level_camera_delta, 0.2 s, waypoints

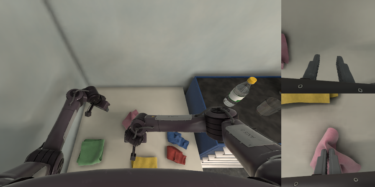R -24 777 229, 1 97 25, -100 1 1, 4. L -232 743 408, 6 99 15, -90 -1 43, 34. Base. Head 0 54. Camera 1643, 0 82 58, 100 0 0

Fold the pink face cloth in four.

R500502496499500501498 L500500500 B500500500
